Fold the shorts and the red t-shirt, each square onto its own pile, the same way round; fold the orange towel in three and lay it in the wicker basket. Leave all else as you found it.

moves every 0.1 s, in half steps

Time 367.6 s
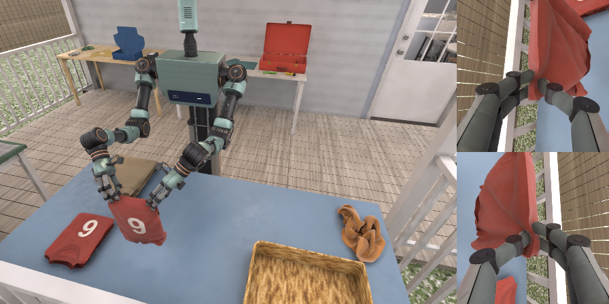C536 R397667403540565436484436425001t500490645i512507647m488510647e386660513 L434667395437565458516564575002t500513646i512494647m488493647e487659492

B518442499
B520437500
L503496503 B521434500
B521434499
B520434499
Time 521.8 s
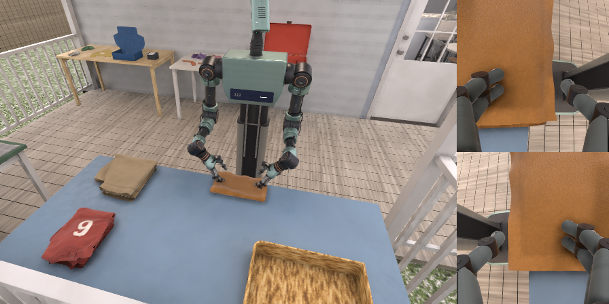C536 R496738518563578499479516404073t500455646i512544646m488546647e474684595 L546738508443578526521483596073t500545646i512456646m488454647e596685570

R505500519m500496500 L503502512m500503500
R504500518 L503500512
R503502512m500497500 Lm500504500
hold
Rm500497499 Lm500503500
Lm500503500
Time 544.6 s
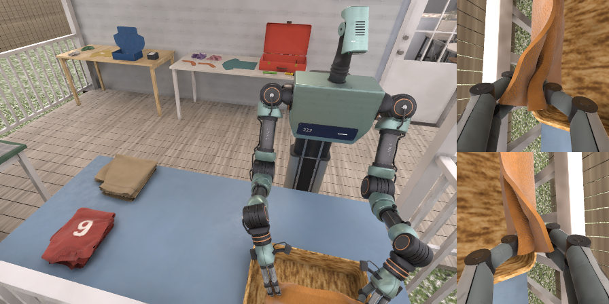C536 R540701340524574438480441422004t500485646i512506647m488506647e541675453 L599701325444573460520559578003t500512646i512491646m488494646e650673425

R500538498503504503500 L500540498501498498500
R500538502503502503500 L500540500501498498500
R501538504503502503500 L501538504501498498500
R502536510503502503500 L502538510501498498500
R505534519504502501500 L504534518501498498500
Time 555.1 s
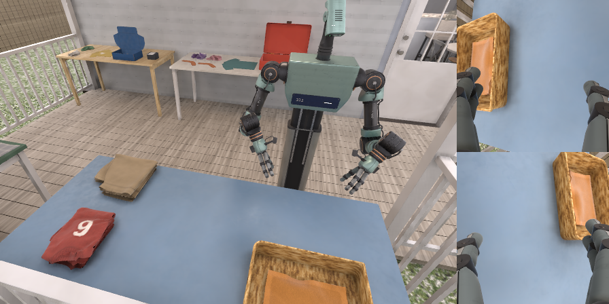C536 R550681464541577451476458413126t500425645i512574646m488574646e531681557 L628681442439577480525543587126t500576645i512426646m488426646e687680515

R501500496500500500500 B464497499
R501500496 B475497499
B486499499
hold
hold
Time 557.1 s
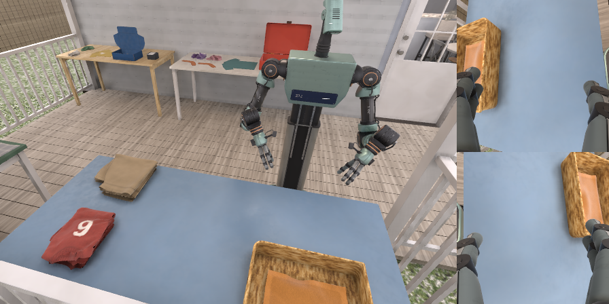C536 R552682475541577451475458413126t500425645i512574646m488574646e533681570 L629681453439577480525542587126t500576645i512426646m488426646e689680526

hold
hold
hold
hold
hold
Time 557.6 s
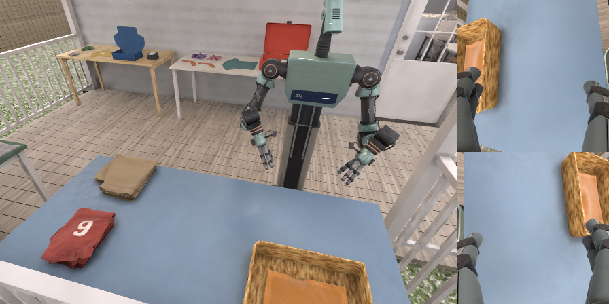C536 R552682475541577451475458413126t500425645i512574646m488574646e533681570 L629681453439577480525542587126t500576645i512426646m488426646e689680526

done
